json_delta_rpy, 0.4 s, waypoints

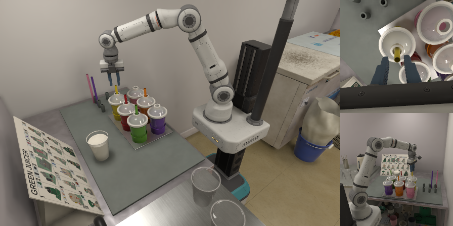R 526 -305 238, 1 0 -100, -93 36 -1, 27. Base. Camera 803 656 757, -43 -68 -59, -84 54 1

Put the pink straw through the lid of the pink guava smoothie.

{"arm": {"position": {"x": 8.9, "y": -22.9, "z": 25.2}, "rotation": {"roll": 1.7, "pitch": -3.7, "yaw": -16.7}}}
